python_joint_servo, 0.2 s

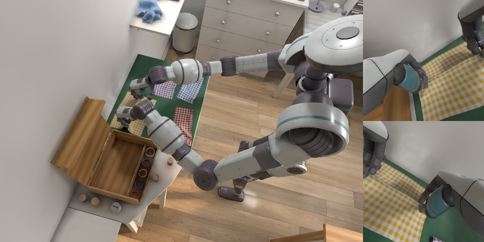R joints 58 18 -45 80 17 -70 39, 840 -53 44, 0 1 -100, 100 2 0, 0, tips 22 46 152, 30 65 153, 6 59 154. L joints 51 17 -31 83 13 -73 30, 834 131 46, 0 0 -100, -100 -3 0, 0, tips 22 -52 153, 30 -70 154, 6 -60 154. Torso joints 521. Base. Camera 440 741 1328, 7 -49 -87, -95 -29 9
right.servo_j([1.013, 0.310, -0.786, 1.393, 0.303, -1.218, 0.683])
right.gripper.move(0.000)
right.move_thumb(0.022, 0.046, 0.152)
right.move_index(0.030, 0.065, 0.153)
right.move_middle(0.006, 0.059, 0.154)
left.servo_j([0.891, 0.302, -0.541, 1.451, 0.230, -1.266, 0.525])
left.gripper.move(0.000)
left.move_thumb(0.022, -0.052, 0.153)
left.move_index(0.030, -0.070, 0.154)
left.move_middle(0.006, -0.060, 0.154)
torso.move(0.521)
base.move(0.000, 0.000, 0.000)

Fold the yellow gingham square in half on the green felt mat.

right.servo_j([1.014, 0.310, -0.785, 1.394, 0.304, -1.220, 0.682])
right.move_thumb(0.022, 0.048, 0.151)
right.move_index(0.030, 0.064, 0.153)
right.move_middle(0.007, 0.058, 0.153)
left.servo_j([0.892, 0.303, -0.540, 1.453, 0.231, -1.270, 0.524])
left.move_thumb(0.022, -0.061, 0.150)
left.move_index(0.030, -0.067, 0.153)
left.move_middle(0.006, -0.058, 0.153)
